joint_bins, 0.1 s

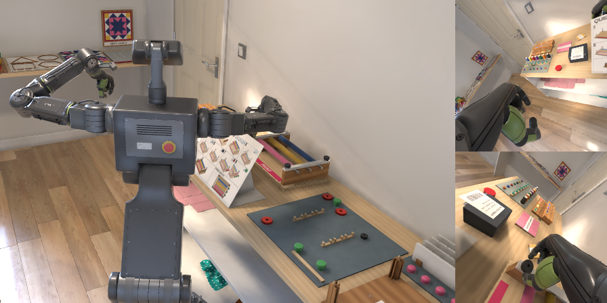R joints 72 52 -75 56 99 -52 -32, 622 -392 931, 0 0 -100, 88 48 0, 18, tips 13 22 125, 16 68 126, 6 44 72, -10 41 64, -21 40 58. L joints 83 73 -49 126 87 -89 37, 400 268 1168, 0 -1 -100, -96 27 0, 16, tips 17 -26 107, 17 -69 108, 6 -44 74, -10 -40 66, -22 -39 60. Torso joints 460. Base. Camera -1486 -201 1857, 90 -3 -44, -1 -100 6

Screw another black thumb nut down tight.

128 128 128 128 128 128 128 36 124 131 128 132 125 128 128 128 128 128 128 128 128 128 128 128 128 128 128 128 128 128 42 128 128 128 128 128 128 128 128 128 128 128 128 128 128 128 128 128 128 128
